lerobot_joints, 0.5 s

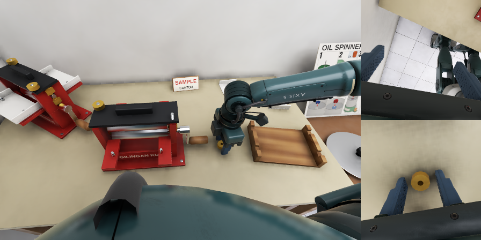R joints 87 56 -113 120 -105 69 -18, 365 -229 15, 1 -1 -100, -100 9 -1, 46. L joints 14 119 13 112 127 -103 26, 299 387 377, 0 0 -100, 0 -100 0, 110. Torso joints 378. Base. Head -15 50. Camera 104 -20 501, 62 -16 -76, -25 -97 0
{"right_j1.pos": 87.2, "right_j2.pos": 56.1, "right_j3.pos": -113.2, "right_j4.pos": 120.0, "right_j5.pos": -105.4, "right_j6.pos": 69.2, "right_j7.pos": -17.5, "right_grip.pos": 41, "left_j1.pos": 14.1, "left_j2.pos": 118.6, "left_j3.pos": 13.0, "left_j4.pos": 111.7, "left_j5.pos": 127.3, "left_j6.pos": -103.1, "left_j7.pos": 25.9, "left_grip.pos": 100, "t1.pos": 377.7, "forward.pos": 0.0, "left.pos": 0.0, "turn_left.pos": 0.0, "pan.pos": -14.7, "tilt.pos": 49.9}

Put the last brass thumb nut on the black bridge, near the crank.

{"right_j1.pos": 87.3, "right_j2.pos": 56.2, "right_j3.pos": -113.2, "right_j4.pos": 120.1, "right_j5.pos": -105.4, "right_j6.pos": 69.2, "right_j7.pos": -17.6, "right_grip.pos": 0, "left_j1.pos": 14.1, "left_j2.pos": 118.6, "left_j3.pos": 13.0, "left_j4.pos": 111.7, "left_j5.pos": 127.3, "left_j6.pos": -103.1, "left_j7.pos": 25.9, "left_grip.pos": 100, "t1.pos": 377.7, "forward.pos": 0.2, "left.pos": 0.0, "turn_left.pos": 0.0, "pan.pos": -14.8, "tilt.pos": 49.9}
